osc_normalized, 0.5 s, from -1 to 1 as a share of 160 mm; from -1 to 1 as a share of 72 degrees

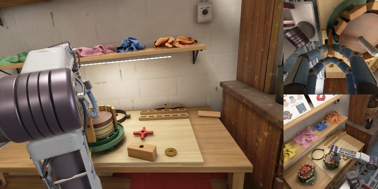R 518 61 198, 0 -21 -98, 100 2 0, 6, tips 19 -12 146, 18 10 146, -18 6 145, -18 -5 146. Base. Camera -54 -240 458, 94 14 -31, 11 -99 -11

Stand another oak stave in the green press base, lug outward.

[0.095, 0.017, -0.012, -0.001, 0.011, -0.011, 1.00, 0.000, 0.000, 0.000, 0.000, 0.000, 0.000, 0.000, 0.000, 0.000, 0.000, 0.000, 0.000, 0.000, 0.000, 0.000]
